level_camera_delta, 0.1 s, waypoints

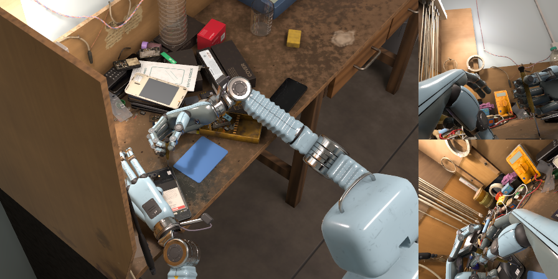R -103 1283 975, -12 -1 -99, -96 26 12, 4, tips 17 76 127, 24 94 124, 7 100 128, -11 108 123, -28 111 106. L -161 1323 919, -10 60 80, 60 68 -43, 108, tips 15 -30 126, 25 -155 128, 6 -155 127, -9 -63 72, -21 -61 62. Camera 2145, 0 79 61, 100 0 0

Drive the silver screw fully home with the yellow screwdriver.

R500504501500501500496t502507498i499492497m501500500r500499500l500499500 L499501500500500501500t499502500r500500500l501500500
